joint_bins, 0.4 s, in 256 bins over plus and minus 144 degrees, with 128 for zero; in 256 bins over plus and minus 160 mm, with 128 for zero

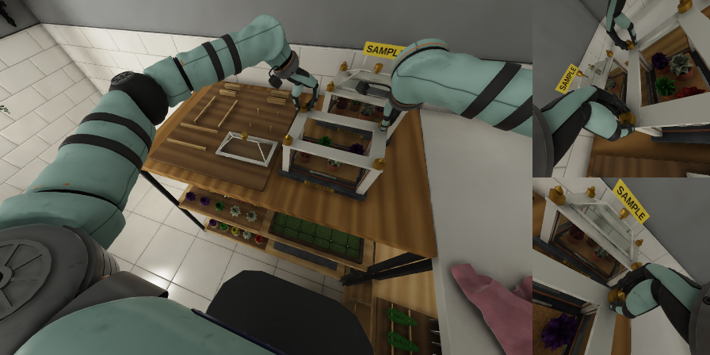R joints 95 46 -74 90 89 -105 121, 619 -117 149, 0 0 -100, 93 -37 0, 15, tips 10 27 104, 19 56 105, 4 54 105. L joints 88 48 -63 72 118 -70 -2, 636 105 149, 0 0 -100, -51 86 0, 15, tips 13 -25 104, 21 -54 106, 6 -53 105. Torso joints 205. Base. Head 20 47. Camera 158 28 493, 50 23 -83, 34 -94 -6

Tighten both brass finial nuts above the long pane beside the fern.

131 125 125 125 134 121 140 1 129 126 129 128 129 129 128 128 128 127 125 131 121 136 120 115 2 128 131 130 128 127 128 128 126 129 128 128 128 128 128 128
